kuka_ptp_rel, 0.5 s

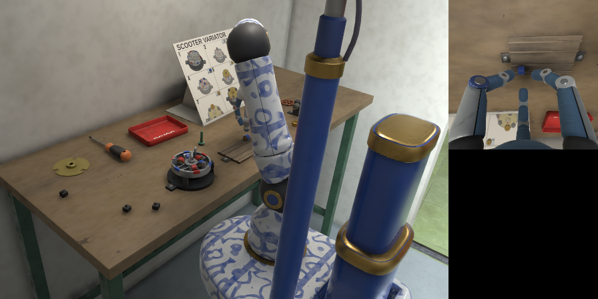R joints -7 22 -60 102 21 67 -119, 379 -274 73, 0 0 -100, 50 86 0, 34, tips 0 -25 147, 22 12 147, -21 13 146. Torso joints 413. Base. Camera -329 700 667, 55 -67 -50, -75 -66 6

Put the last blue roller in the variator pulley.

PTP_REL {A1 1.34, A2 0.98, A3 0.90, A4 0.14, A5 0.86, A6 -0.77, A7 -1.18}
GRIP(34.0)
